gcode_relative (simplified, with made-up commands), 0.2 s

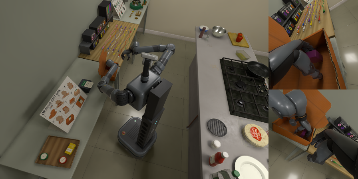R 522 -299 1036, 0 0 -100, 91 41 0, 36, tips 17 21 123, 26 73 124, 6 73 125, -15 74 121. L 641 -173 881, 0 -1 -100, -81 59 0, 85, tips 16 4 124, 28 -97 125, 6 -97 125, -17 -100 121. Base. Camera -365 704 2161, 36 -51 -78, -76 -65 7

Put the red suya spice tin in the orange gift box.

T1 G91 G1 X0.0 Y0.0 Z0.0 A0.0 B0.0 C0.0 S35.7
T2 G91 G1 X0.0 Y0.0 Z0.0 A0.0 B0.0 C0.0 S86.4
T2 M100 (ring) 0.3 3.7 0.5
